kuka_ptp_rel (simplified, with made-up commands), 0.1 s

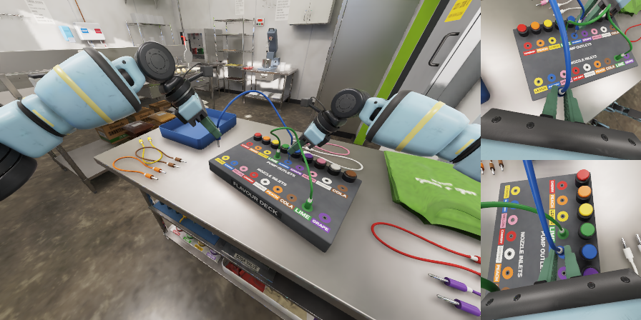R joints 125 37 -89 73 104 -65 -23, 679 -181 981, 30 45 -84, 83 -55 0, 14. L joints 127 26 -77 72 106 -77 -26, 636 72 1069, 16 -53 -83, -96 -29 0, 13. Torso joints 371. Base. Head 0 37. Camera 214 0 1286, 80 0 -60, 0 -100 0

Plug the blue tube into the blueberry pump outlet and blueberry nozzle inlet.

R: PTP_REL {A1 -0.36, A2 0.03, A3 -0.01, A4 0.09, A5 -0.20, A6 0.31, A7 -0.03}
R: GRIP(0.1)
L: GRIP(0.4)
